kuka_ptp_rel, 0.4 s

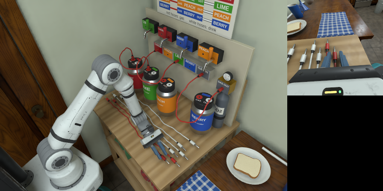R joints 18 45 125 -82 55 -13, 394 -298 29, -27 -77 -58, -95 32 0, 26. Torso joints 491. Base. Camera -83 -614 966, 57 47 -67, 56 -82 -9

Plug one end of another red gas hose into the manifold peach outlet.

PTP_REL {A1 0.16, A2 1.60, A3 -0.56, A4 -0.87, A5 -0.15, A6 1.25}
